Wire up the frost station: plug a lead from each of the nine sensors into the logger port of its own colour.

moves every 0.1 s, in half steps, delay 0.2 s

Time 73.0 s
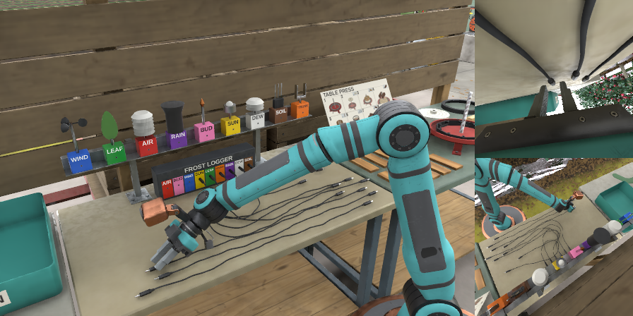C527 R435689458428557460548500412025

R503500499
hold
hold
R503498499500500500475
hold
hold
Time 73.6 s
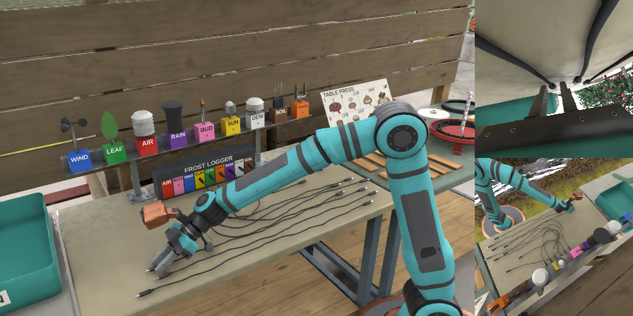C527 R435689458428557460548500412019

hold
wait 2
R504480502502508496500
R506460505504516493500
R510434512505526489500
R514422521505534489500
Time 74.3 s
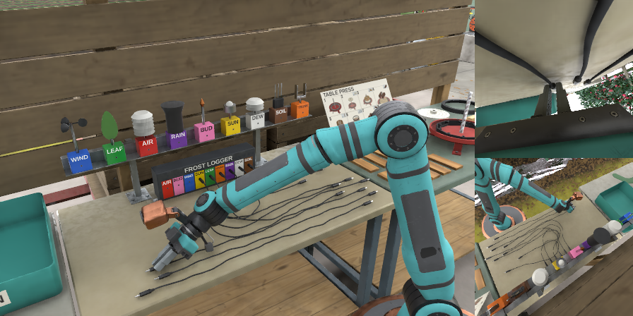C527 R435687458428559463545499411011

R518422536505540489500
R522428549505544491500
R527444570502546492500
R531458585501546494500
R534476600502548496500
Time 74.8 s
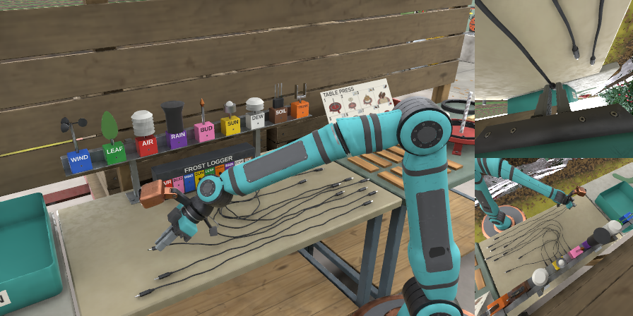C527 R439672468426566489515499401011

R538486611501548498500
R541494618500548500500
R542496620500548500500
R545496619502548501500
R545496619503548499500
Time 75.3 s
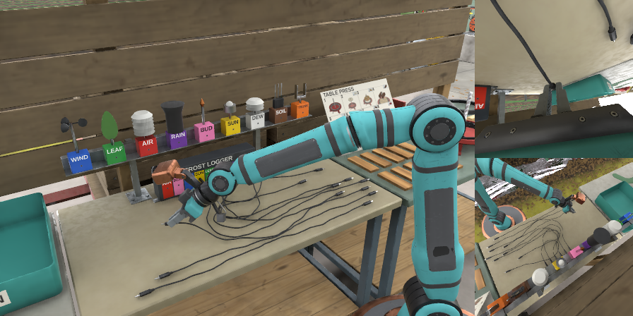C527 R446670490427567512483499401011

R545496619503548499500
R544498621501548498500
R544498621500548500500
R545498619500548500500
R539502617502548501500
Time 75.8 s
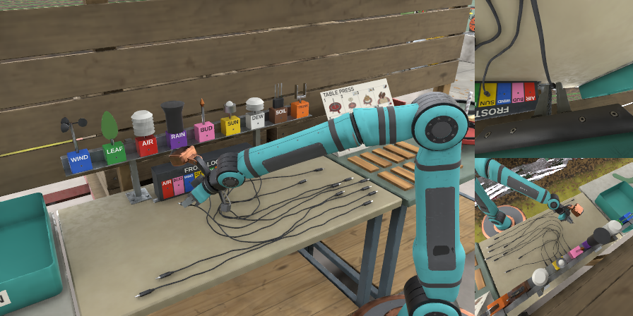C527 R454669515435567536451499413011

R529506614504548502500
R514516608507546504500
R501524604509542505500
R487532596511540505500
R480536588512536508500
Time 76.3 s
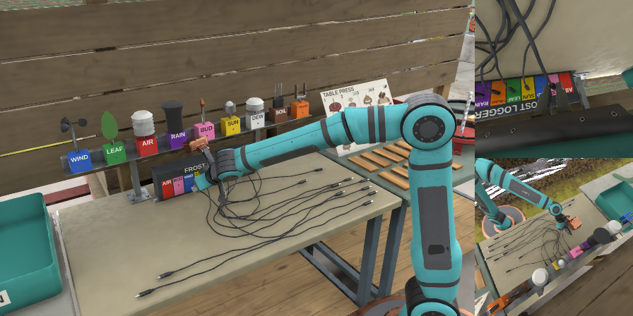C527 R459672539449564557425499434011

R477534571512530506500
R482526554511522505500
R488512532507514504500
R497504514
hold
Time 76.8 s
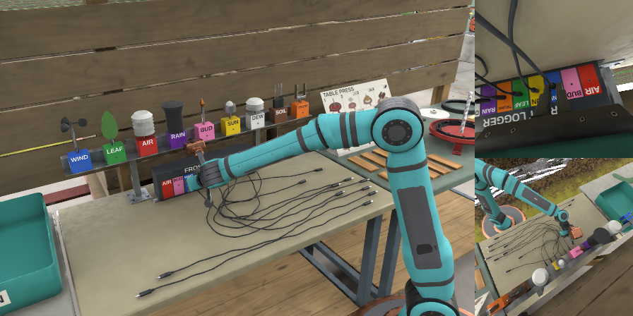C527 R454678554460557572413500452011

hold
hold
R500498504
R498498508
R495498513
R494496517
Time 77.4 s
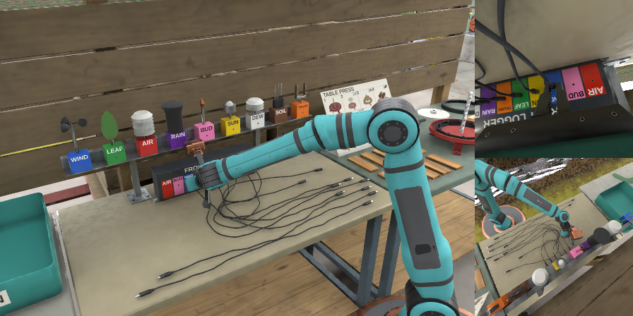C527 R454678555461557572412500452011

R492496521
R490496524
R486498527
R486500522
R487500520
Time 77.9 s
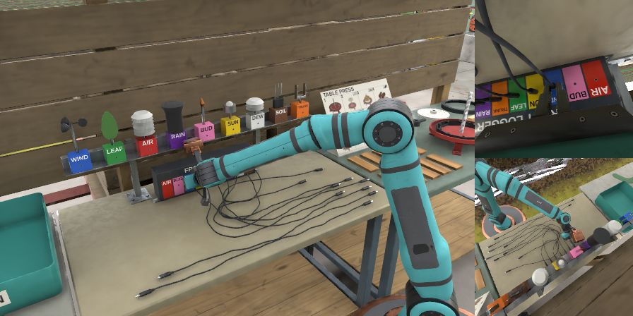C527 R452679559461558572412500452011

hold
R495498506
R497498501
R500496500
R500496500
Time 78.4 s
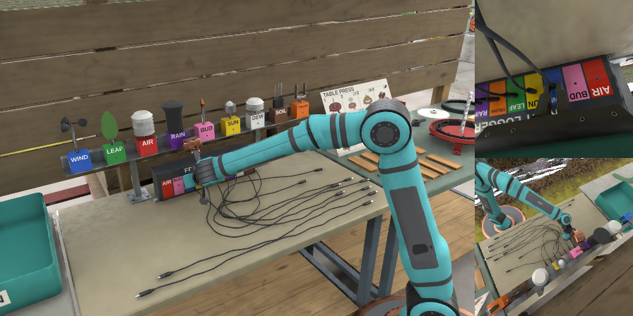C527 R452679560461558572412500453011

hold
hold
R503496499500500500500
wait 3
R503496499500500500513
hold
hold
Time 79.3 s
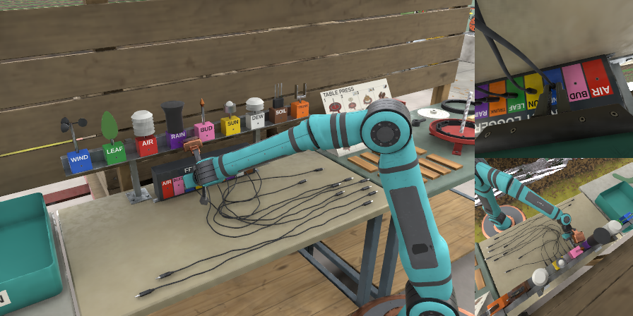C527 R452679560461558572412500452023

hold
R503492495500498500500
R506484483498490499500
R513470466495480497500
R523454447491470495500
R529446430490462493500
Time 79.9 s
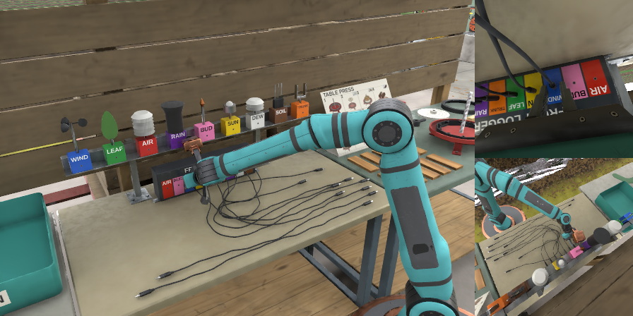C527 R453676556457560568416500446024

R527448417490458493500
R520458409492456494500
R510472402493454496500
R500484394496454498500
R492496388499454502500
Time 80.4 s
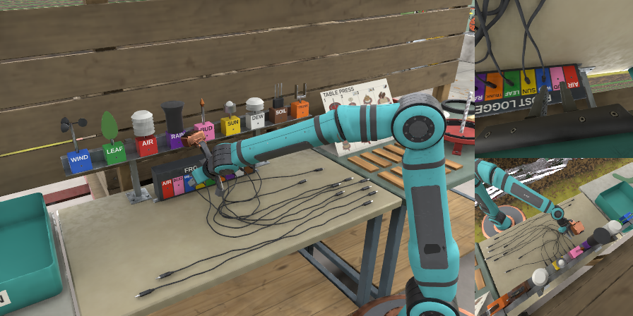C527 R457668540443565550434500425024

R487506385501454503500
R483510384500454504500
R483510384500454504500
R483510388500456504500
R486510392500458504500
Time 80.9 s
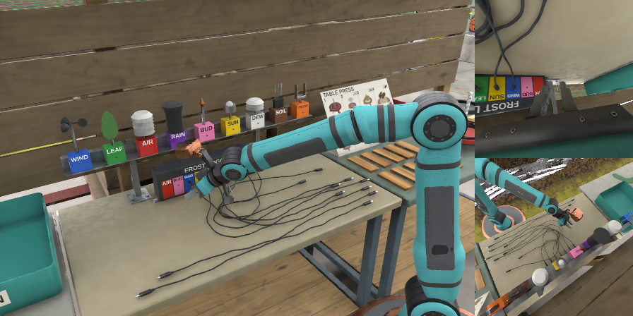C527 R454668516429564529463500407024

R486510396500458504500
R486510396500458504500
R486510392500458504500
R487510385498456504500
R487510381498454504500
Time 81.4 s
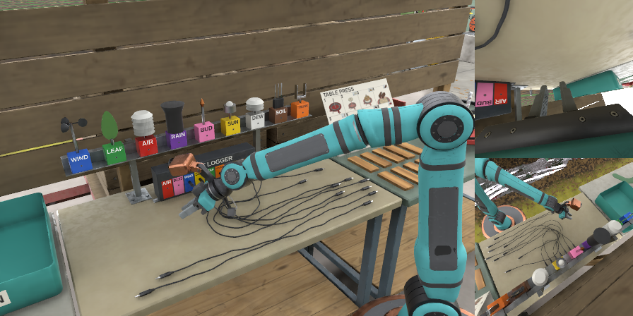C527 R451671493422562506493501400024

R486512378498452504500
R486512378497452505500
R488512379497452505500
R489510385497454505500
R492510397496460503500
